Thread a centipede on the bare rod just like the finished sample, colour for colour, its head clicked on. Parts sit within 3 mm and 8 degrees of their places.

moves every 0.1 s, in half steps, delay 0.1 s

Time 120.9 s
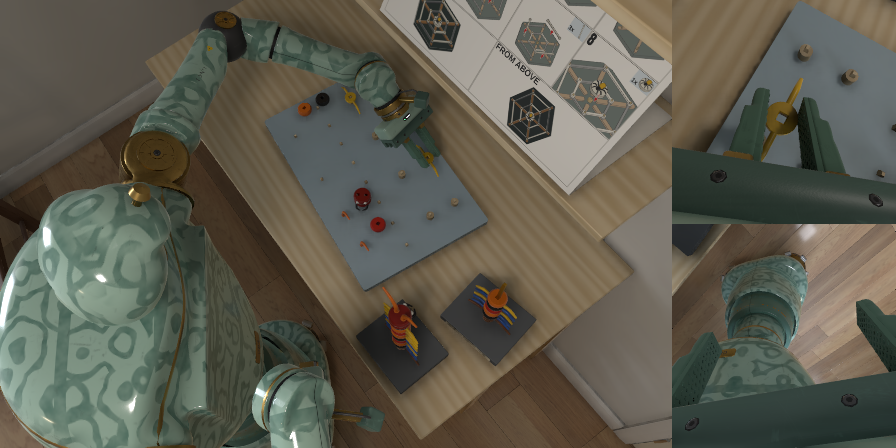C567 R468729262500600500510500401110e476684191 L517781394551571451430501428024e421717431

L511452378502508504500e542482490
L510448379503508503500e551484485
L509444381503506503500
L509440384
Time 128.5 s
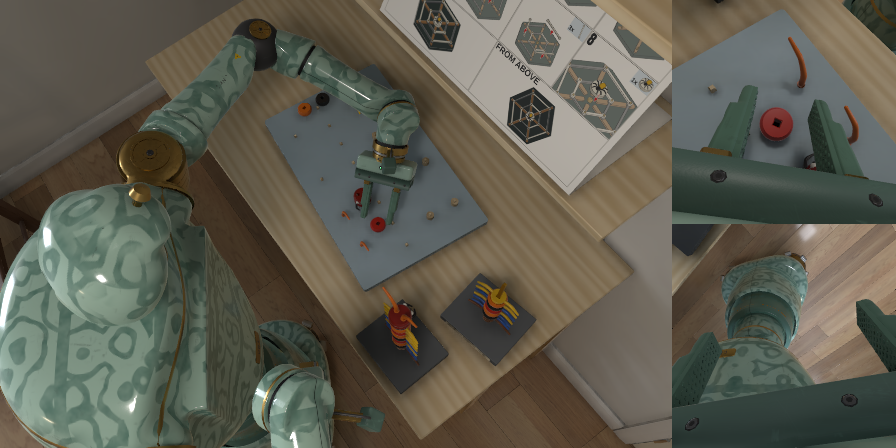C567 R468730262500600500510500401110e476684191 L487784365477571433405500533042e437717426

hold
hold
L497510497
L497522497
L496536499
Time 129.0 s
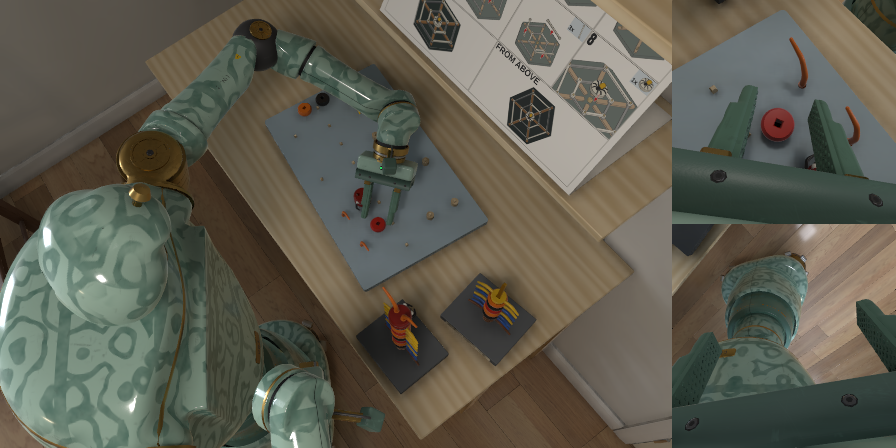C567 R468729262500600500510500401110e476684191 L487785364477571433405500533042e438718425

L497544500
L497538500
L500524500501500498500
L500512500
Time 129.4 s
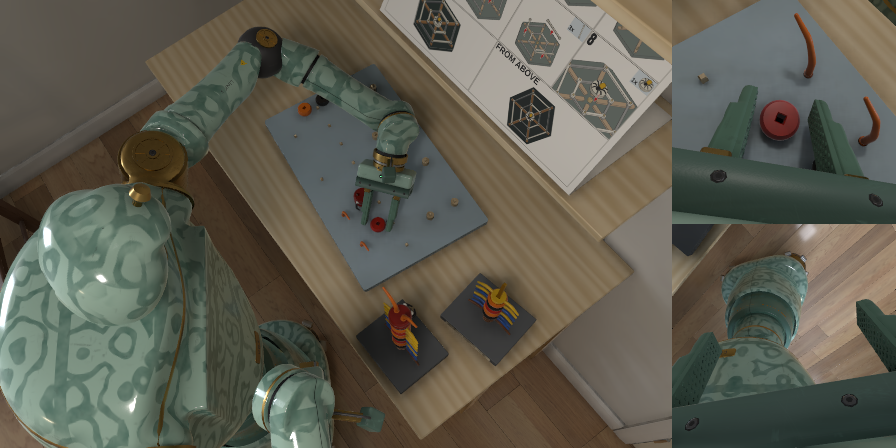C567 R468730262500600500510500401110e476684191 L487793364476570433406500533042e439721424

hold
hold
L500498500500500500482
L500500500
